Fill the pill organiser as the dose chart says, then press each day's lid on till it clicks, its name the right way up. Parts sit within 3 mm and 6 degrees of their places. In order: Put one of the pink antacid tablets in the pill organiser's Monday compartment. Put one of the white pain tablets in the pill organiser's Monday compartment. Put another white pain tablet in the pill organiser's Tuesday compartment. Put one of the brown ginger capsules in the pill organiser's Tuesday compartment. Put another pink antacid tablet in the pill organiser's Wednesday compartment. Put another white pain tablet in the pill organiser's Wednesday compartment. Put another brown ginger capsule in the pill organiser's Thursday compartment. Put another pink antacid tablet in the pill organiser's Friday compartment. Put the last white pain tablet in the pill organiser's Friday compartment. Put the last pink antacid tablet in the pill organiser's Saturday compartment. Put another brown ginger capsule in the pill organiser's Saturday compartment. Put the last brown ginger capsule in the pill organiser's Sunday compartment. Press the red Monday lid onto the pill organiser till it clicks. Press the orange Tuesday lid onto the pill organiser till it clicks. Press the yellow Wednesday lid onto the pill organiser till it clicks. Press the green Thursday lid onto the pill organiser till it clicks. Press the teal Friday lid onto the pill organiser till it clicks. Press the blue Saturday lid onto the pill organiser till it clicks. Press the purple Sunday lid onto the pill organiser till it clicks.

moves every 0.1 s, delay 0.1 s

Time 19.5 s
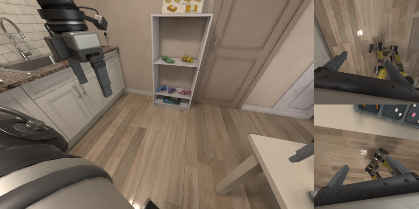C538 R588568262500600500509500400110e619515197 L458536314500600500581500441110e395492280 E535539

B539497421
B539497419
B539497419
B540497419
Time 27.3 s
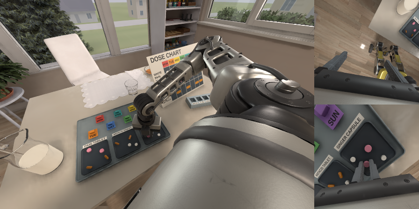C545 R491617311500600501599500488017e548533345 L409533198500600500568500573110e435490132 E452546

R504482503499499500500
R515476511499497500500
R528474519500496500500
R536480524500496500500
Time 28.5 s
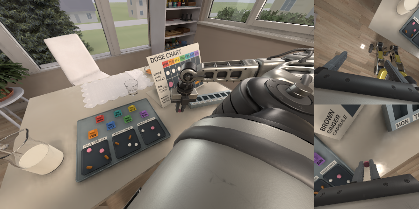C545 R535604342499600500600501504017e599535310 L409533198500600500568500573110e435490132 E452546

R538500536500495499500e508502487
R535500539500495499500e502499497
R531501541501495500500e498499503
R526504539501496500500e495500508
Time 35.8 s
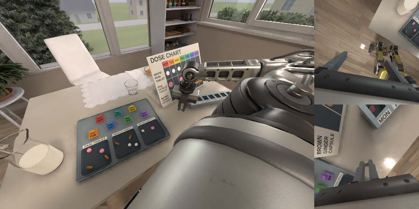C545 R536604343499600500591500459013e600535309 L409533198500600500568500573110e435490132 E452546

R524501524500519500500
R524501524501518500500
R524502524501518500500
R525503525500519499500
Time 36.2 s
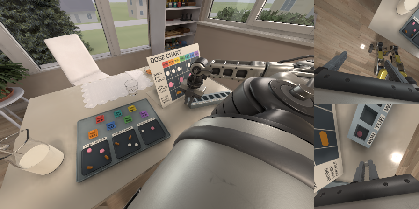C545 R548604353499600500575501434013e601536306 L409534198500600500568500573110e435490132 E452546

R525504524500518499500e500502500
R522506522500517500500e500503500
R517510516500511500500e499501502
R510513510e497500505
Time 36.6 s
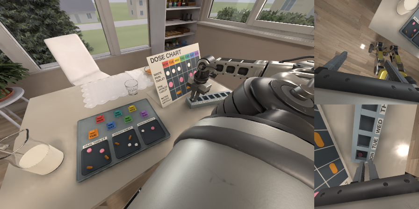C545 R558607363499600500555500417013e601536307 L409534198500600500568500573110e435490132 E452546

R504511505
R500506502
hold
hold
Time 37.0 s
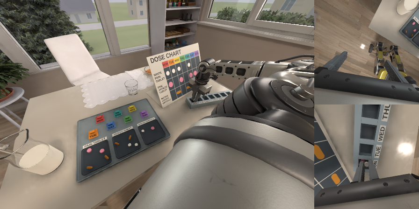C545 R560611365500600500554500416013e600536308 L409534198500600500568500573110e435490132 E452546

hold
R500500500500500500511
hold
hold
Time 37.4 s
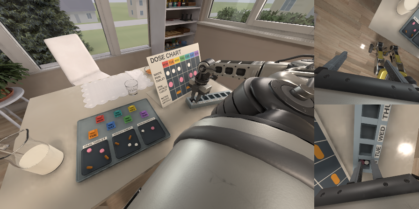C545 R560611365500600500554500416024e600536308 L409534198500600500568500573110e435490132 E452546

hold
R498497498
R494491496
R485489490500501499500
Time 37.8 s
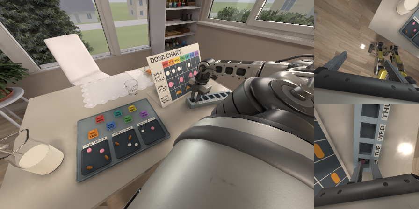C545 R559609364500600500554500416024e600536308 L409534198500600500568500573110e435490132 E452546

R472490481
R462492475500501500500e496501506
R459495473
R458497473500502500500
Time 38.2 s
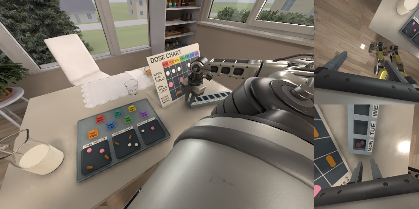C545 R543605355500600501553500415024e599536311 L409534198500600500568500573110e435490132 E452546

R458499472
R458499472
R459500473500502501500
R458500473
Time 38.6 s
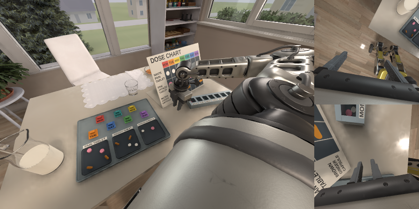C545 R524605343500600501551501414024e591533321 L409534198500600500568500573110e435490132 E452546

R458500472499502500500
R458501472
R458501473500501501500
R459502473500502501500e451491527 Le501500500
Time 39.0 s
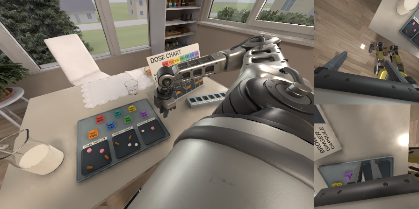C545 R505605331500600501549500413024e574530335 L409534198500600500568500573110e435490132 E452546

R458503473
R461505475500502500500
R465509477
R474511483
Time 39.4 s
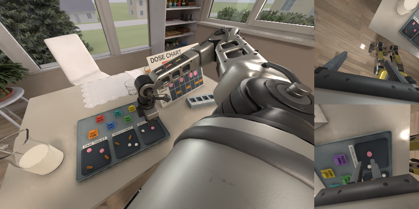C545 R488608320501600501547500412024e550527344 L409533198500600500568500573110e435490132 E452546

R487513491
R496512497
R499508500
hold
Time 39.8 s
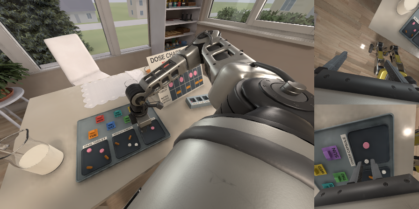C545 R484613317500600500547500412024e544530345 L409533198500600500568500573110e435490132 E452546

hold
hold
R501504500
R501508501
R500509501
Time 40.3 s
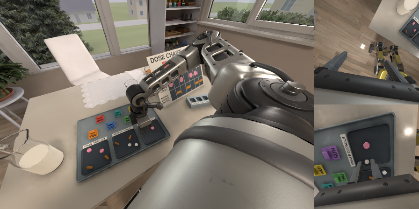C545 R484614318500600500547500412024e544530345 L409534198500600500568500573110e435490132 E452546

R500508500499500500497
R500506500
R500503500500500500497
R500501500
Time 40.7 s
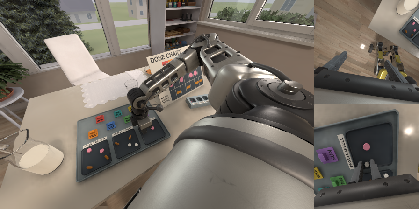C545 R484617318500600500547500412018e544532345 L409534198500600500568500573110e435490132 E452546

R500501500500500500497
hold
R500500500500500500497
hold
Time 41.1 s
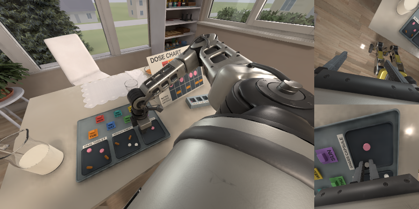C545 R484617318500600500547500412013e544532345 L409534198500600500568500573110e435490132 E452546

R500500500500500500497
R501498500
R502491500e502493500
R504484502
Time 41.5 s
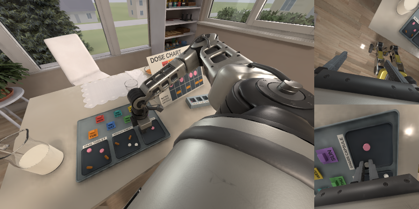C545 R485615318500600500547500412013e544530345 L409533198500600500568500573110e435490132 E452546

R515478510
R528475518
R537480523
R541487525
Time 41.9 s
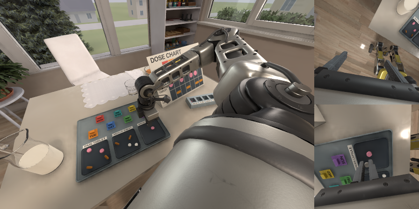C545 R496606324500600500547500412013e562527341 L409533198500600500568500573110e435490132 E452546

R543492526
R543495526501500500500
R543498526
R543500527
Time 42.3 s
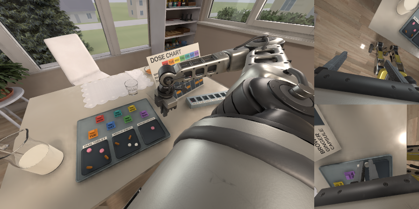C545 R515603336499600500547501412013e585531327 L409533198500600500568500573110e435490132 E452546

R544500527
R544500526e527511468
R543500526e522510471
R543501527e516507476
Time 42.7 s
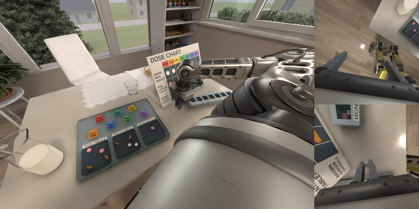C545 R535603347499600500547501412013e597536312 L409533198500600500568500573110e435490132 E452546

R544501527e512505480
R543501527e509504484
R543502526e506504488
R542503526
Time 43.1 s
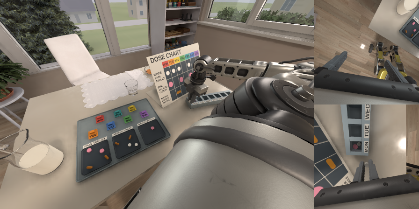C545 R555604359499600500547500412013e602538305 L409533198500600500568500573110e435490132 E452546

R539506524
R534509520
R522511513
R509512506e498503503
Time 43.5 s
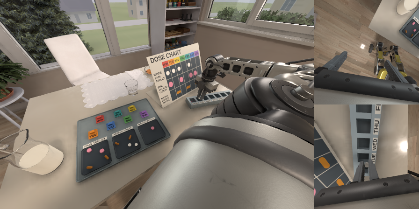C545 R569608367499600500547500412013e602537304 L409533198500600500568500573110e435490132 E452546

R502509503
R500505501
R500502500
hold
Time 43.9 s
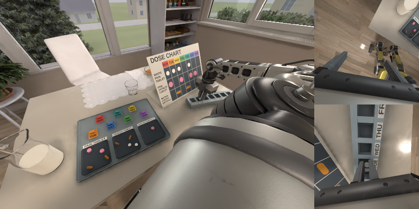C545 R570610368500600500547501412013e602538305 L409534198500600500568500573110e435490132 E452546

hold
R500500500500500500508
hold
hold
hold
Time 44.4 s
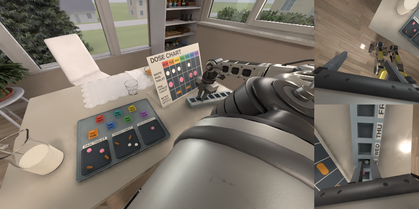C545 R570610368500600500547501412021e602538305 L409534198500600500568500573110e435490132 E452546

R497497498
R493492495499499500500
R484489489499496500500
R469490481500492500500
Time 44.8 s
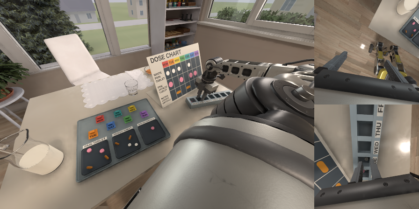C545 R567608366500600500548500412021e602537304 L409534198500600500568500573110e435490132 E452546

R460493476500490500500e499500502
R457495474500489500500e496501507
R456497474500489500500e494497512
R456499473499489500500e490497517
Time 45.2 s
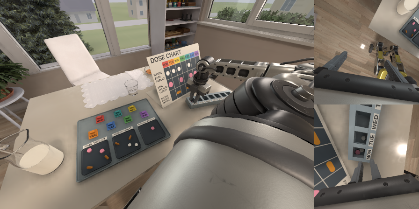C545 R550605356500600500561500421021e600536307 L409533198500600500568500573110e435490132 E452546

R456499473499489500500
R456499473500489500500
R456500473500488500500
R456500473500488501500
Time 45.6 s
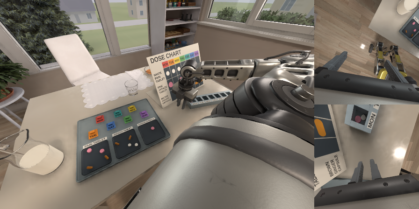C545 R530605344501600500574500433021e593534319 L409534198500600500568500573110e435490132 E452546

R455500473499489501500
R456500473499489500500
R456500473500489500500
R456500473500489501500
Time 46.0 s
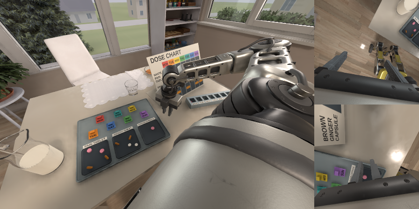C545 R510605332501600500585499447021e576530334 L409534198500600500568500573110e435490132 E452546

R456501473500489501500e445489526 Le501500500
R455501473499489500500
R455501474500489500500
R456503473500489501500
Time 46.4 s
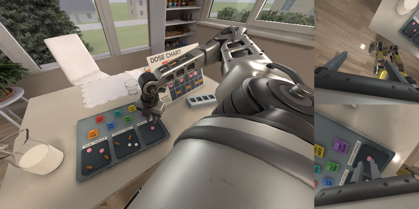C545 R489605321501600500593499462021e550526344 L409533198500600500568500573110e435490132 E452546

R459506474499489501500
R462508477499490500500e447503499
R471511483500493500500e458502497
R485514491e477507497
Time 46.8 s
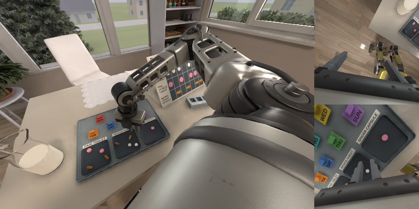C545 R472608310501600500597499477021e527526345 L409533198500600500568500573110e435489132 E452546

R495513497e492507499
R499508499
hold
R500501500
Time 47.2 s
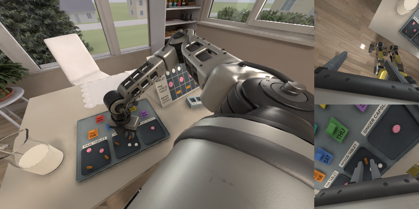C545 R469613308501600500598499478021e524529345 L409533198500600500568500573110e435490132 E452546

hold
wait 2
R500503501
R499507501500500501500
R499509500
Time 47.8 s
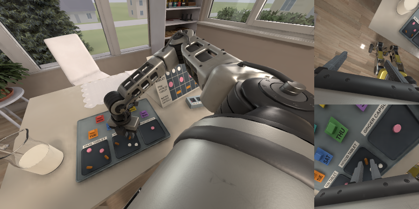C545 R469614309500600500598500478021e524530345 L409533198500600500568500573110e435490132 E452546

R500508500500500500497
R500505500
R500502500500500500497
R500501500
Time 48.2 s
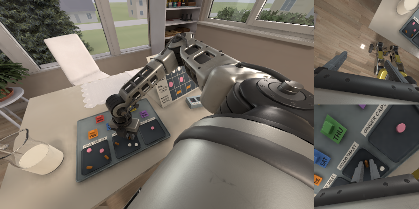C545 R469617309500600500598500478015e524531345 L409533198500600500568500573110e435490132 E452546

R500501500500500500497
R500500500
R500500500500500500497
hold
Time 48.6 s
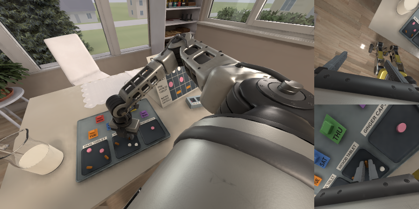C545 R469617309500600500598500478008e524531345 L409533198500600500568500573110e435490132 E452546

R500500500500500500497
R500498500
R501491501501501500500
R505482504501503500500
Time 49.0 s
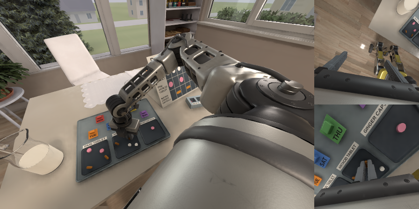C545 R469616309500600500598500478008e524530345 L409533198500600500568500573110e435490132 E452546

R517477512500508500500
R531476520500512500500
R539481525500514500500
R543488527500515500500
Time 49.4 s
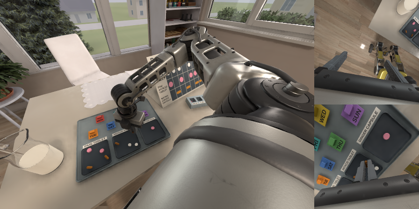C545 R479606315499600501594501465008e543526345 L409533198500600500568500573110e435490132 E452546

R544493529500514500500
R545497529500514499500
R545499529500515499500
R544499529500515499500
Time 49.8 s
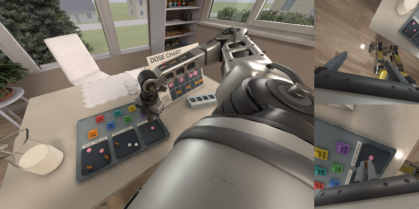C545 R499603327500600500583500445008e570528337 L409533198500600500568500573110e435490132 E452546

R544500530500514500500
R545500530500514500500
R545500529500515499500
R544500529501515499500e529512469
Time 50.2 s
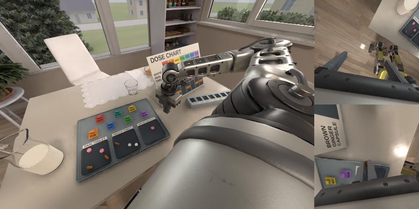C545 R519603340499600500569500427008e589532323 L409533198500600500568500573110e435490132 E452546

R544501529501515499500
R544501529500514500500
R545501530500514500500
R545500530500515499500e511506483
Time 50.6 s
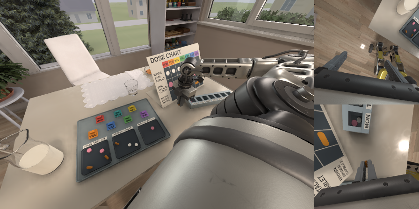C545 R539604353500600500551500414008e598536311 L409534198500600500568500573110e435490132 E452546

R544501529500515499500
R543503529501514500500
R541505527501513500500
R536508524500512499500e499502501
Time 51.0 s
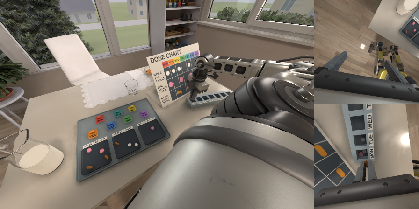C545 R559604365500600500530500405008e601537307 L409534198500600500568500573110e435490132 E452546

R524511516500507499500
R511513508
R504510503
R500505501
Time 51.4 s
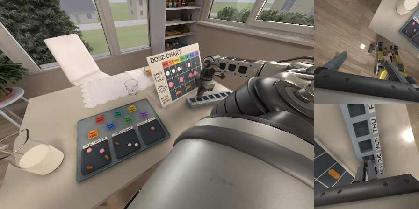C545 R568610371500600500522500402008e600538309 L409534198500600500568500573110e435490132 E452546

R500502500
hold
hold
hold
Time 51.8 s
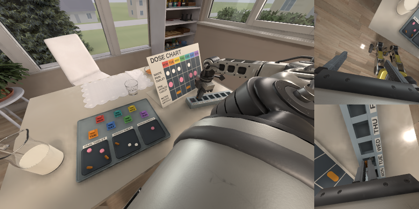C545 R568610371501600500522500402008e600538309 L409534198500600500568500573110e435490132 E452546

R499500500500500500520
hold
hold
hold
R498497498
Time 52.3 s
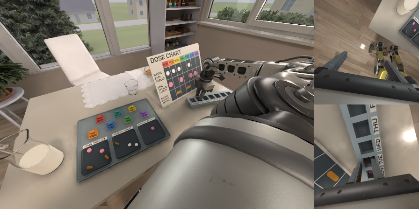C545 R568610371501600500522500402028e600538309 L409534198500600500568500573110e435490132 E452546

R493491495500500501500
R482488487
R468490477e502503496
R459493471e500501500
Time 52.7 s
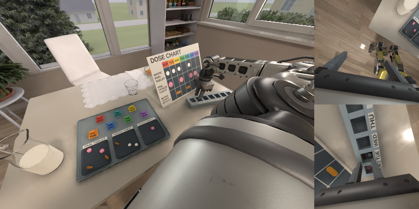C545 R562607367500600500522500402028e600538307 L409534198500600500568500573110e435490132 E452546

R456496468e498499504
R456498467e495497509
R456499468e491498514
R456499468
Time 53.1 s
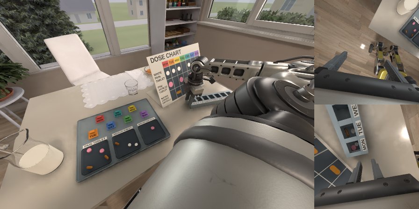C545 R542605353500600501522501402028e598537311 L409533198500600500568500573110e435490132 E452546

R455499468
R456501468
R456501468
R456502468
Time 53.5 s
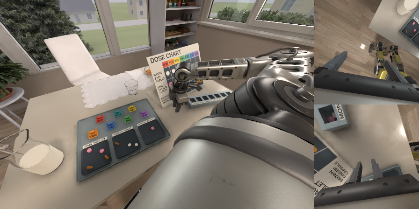C545 R522605339500600500522500402028e588533324 L409534198500600500568500573110e435490132 E452546

R456503468
R457505469
R460507471
R469511478
